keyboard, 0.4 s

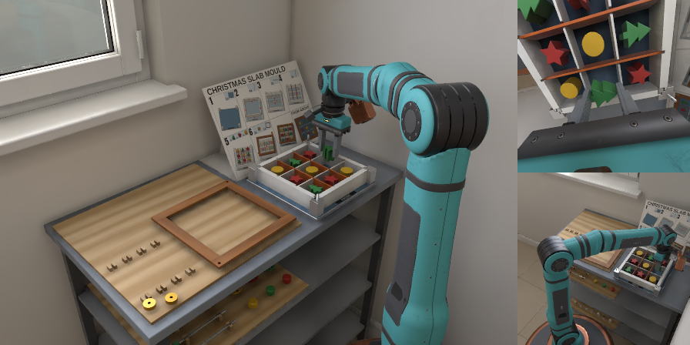R 219 661 1257, 0 100 0, -69 0 72, 44. Camera 753, 0 51 86, 100 -1 0

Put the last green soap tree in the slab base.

> d1 f37 s1 e1 x12
